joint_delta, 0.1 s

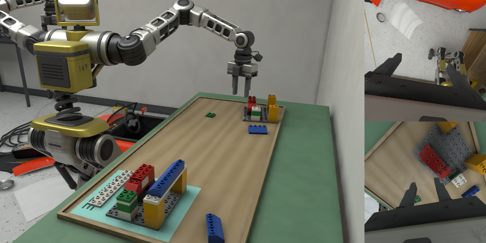R joints 117 16 102 97 65 69 -84, 251 -590 917, 1 0 -100, -36 -93 0, 44. L joints 14 113 12 118 123 -101 31, 288 364 1074, 0 0 -100, 0 -100 0, 110. Torso joints 339. Base. Camera -951 -834 1272, 86 36 -37, 38 -92 0

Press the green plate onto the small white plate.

R488467487579535497624500 L500499500500500500500500 B500500500
